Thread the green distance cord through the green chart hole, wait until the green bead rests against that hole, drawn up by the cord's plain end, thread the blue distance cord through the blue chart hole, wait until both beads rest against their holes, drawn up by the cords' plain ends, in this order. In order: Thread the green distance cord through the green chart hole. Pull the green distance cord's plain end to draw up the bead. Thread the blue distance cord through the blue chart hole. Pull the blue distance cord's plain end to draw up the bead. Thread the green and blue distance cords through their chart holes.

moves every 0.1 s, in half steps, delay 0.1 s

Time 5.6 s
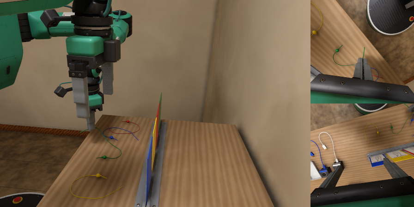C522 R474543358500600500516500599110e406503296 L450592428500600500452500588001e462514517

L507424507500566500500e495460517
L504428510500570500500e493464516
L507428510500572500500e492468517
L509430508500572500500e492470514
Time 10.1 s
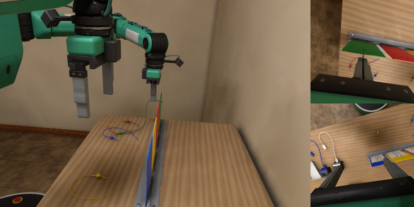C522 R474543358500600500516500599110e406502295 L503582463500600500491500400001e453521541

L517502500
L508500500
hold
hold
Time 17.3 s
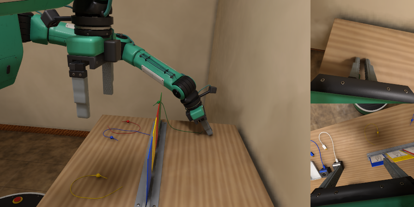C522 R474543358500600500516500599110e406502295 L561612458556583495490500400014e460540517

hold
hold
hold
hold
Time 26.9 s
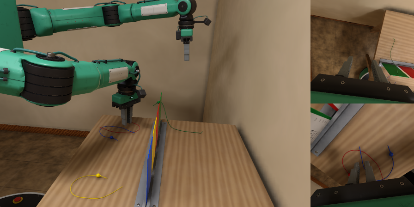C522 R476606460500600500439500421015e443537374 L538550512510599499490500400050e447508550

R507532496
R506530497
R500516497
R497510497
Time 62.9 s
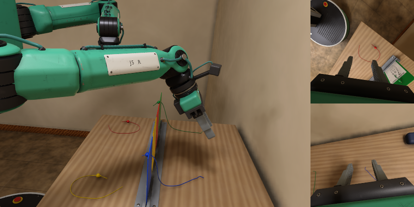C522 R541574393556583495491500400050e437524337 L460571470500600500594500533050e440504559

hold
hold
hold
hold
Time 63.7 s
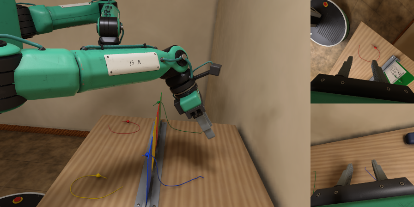C522 R541574393556583495491500400050e437524337 L460571470500600500594500533050e440504559

hold
hold
hold
hold
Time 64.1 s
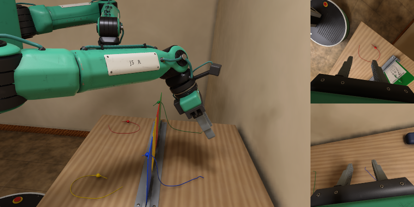C522 R541574393556583495491500400050e437524337 L460571470500600500594500533050e440504559

hold
hold
hold
hold
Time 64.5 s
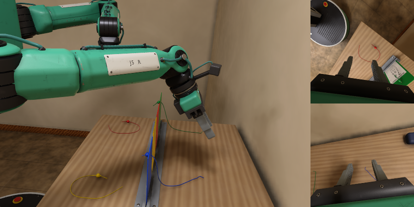C522 R541574393556583495491500400050e437524337 L460571470500600500594500533050e440504559

hold
hold
hold
hold
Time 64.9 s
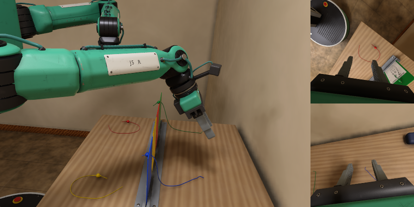C522 R541574393556583495491500400050e437524337 L460571470500600500594500533050e440504559

hold
hold
hold
hold
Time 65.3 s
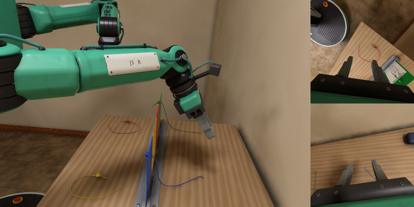C522 R541574393556583495491500400050e437524337 L460571470500600500594500533050e440504559

hold
hold
hold
hold
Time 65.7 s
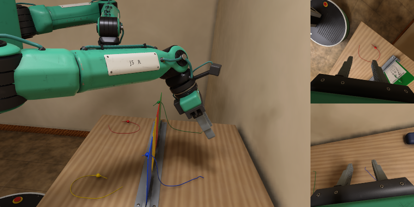C522 R541574393556583495491500400050e437524337 L460571470500600500594500533050e440504559

hold
hold
hold
hold
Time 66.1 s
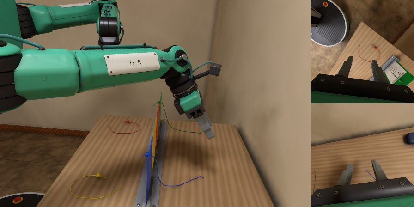C522 R541574393556583495491500400050e437524337 L460571470500600500594500533050e440504559

hold
hold
hold
hold
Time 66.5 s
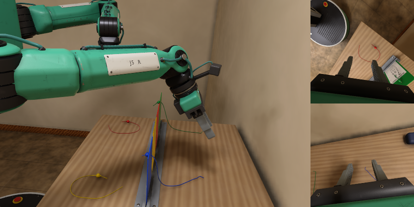C522 R541574393556583495491500400050e437524337 L460571470500600500594500533050e440504559

hold
hold
hold
hold
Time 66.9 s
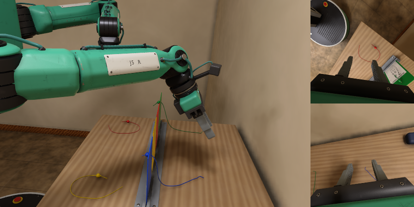C522 R541574393556583495491500400050e437524337 L460571470500600500594500533050e440504559

hold
hold
hold
hold
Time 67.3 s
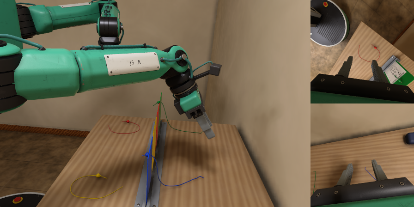C522 R541574393556583495491500400050e437524337 L460571470500600500594500533050e440504559

hold
hold
hold
hold
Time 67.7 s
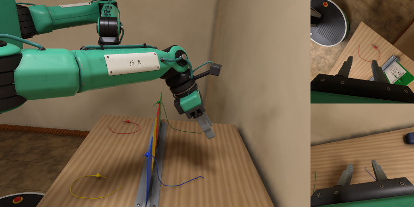C522 R541574393556583495491500400050e437524337 L460571470500600500594500533050e440504559

hold
hold
hold
hold
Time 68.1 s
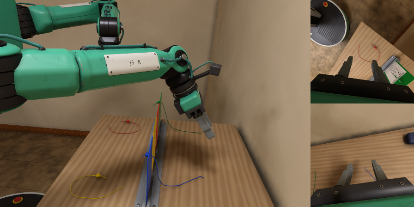C522 R541574393556583495491500400050e437524337 L460571470500600500594500533050e440504559

hold
hold
hold
hold
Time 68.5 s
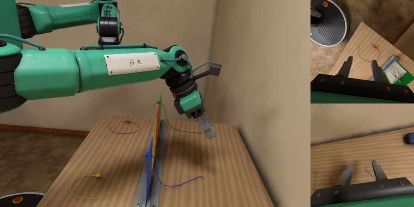C522 R541574393556583495491500400050e437524337 L460571470500600500594500533050e440504559

done
